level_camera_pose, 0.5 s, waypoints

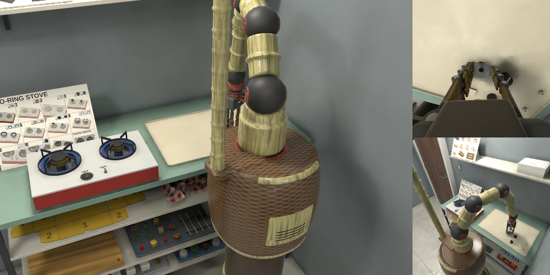R 140 1047 1690, 0 100 -1, 66 1 75, 46. Base. Camera 1079, 0 55 84, 100 -1 0
R535762673500600499566501575046 B500500500

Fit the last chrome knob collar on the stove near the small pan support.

R525752664500600500566500575039
